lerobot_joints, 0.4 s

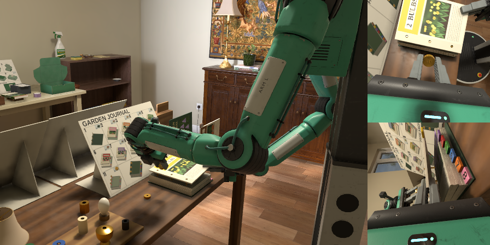R joints -25 0 -25 77 20 36 -122, 371 -53 69, 98 20 -6, -4 -11 -99, 5. L joints 16 20 -30 83 64 -80 97, 501 104 125, -14 -61 -78, -97 23 -1, 24. Torso joints 882. Base. Camera 131 1123 612, 26 -92 -29, -96 -28 3
{"right_j1.pos": -25.3, "right_j2.pos": 0.2, "right_j3.pos": -24.6, "right_j4.pos": 77.4, "right_j5.pos": 19.8, "right_j6.pos": 36.1, "right_j7.pos": -121.6, "right_grip.pos": 4, "left_j1.pos": 16.2, "left_j2.pos": 20.4, "left_j3.pos": -30.4, "left_j4.pos": 82.5, "left_j5.pos": 63.9, "left_j6.pos": -80.3, "left_j7.pos": 97.2, "left_grip.pos": 22, "t1.pos": 881.9, "forward.pos": 0.0, "left.pos": 0.0, "turn_left.pos": 0.0}

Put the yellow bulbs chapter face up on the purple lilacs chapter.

{"right_j1.pos": -24.9, "right_j2.pos": 0.1, "right_j3.pos": -24.7, "right_j4.pos": 76.4, "right_j5.pos": 19.7, "right_j6.pos": 36.8, "right_j7.pos": -121.3, "right_grip.pos": 0, "left_j1.pos": 16.2, "left_j2.pos": 20.4, "left_j3.pos": -30.4, "left_j4.pos": 82.5, "left_j5.pos": 63.9, "left_j6.pos": -80.3, "left_j7.pos": 97.2, "left_grip.pos": 0, "t1.pos": 882.0, "forward.pos": 0.0, "left.pos": 0.1, "turn_left.pos": 0.0}
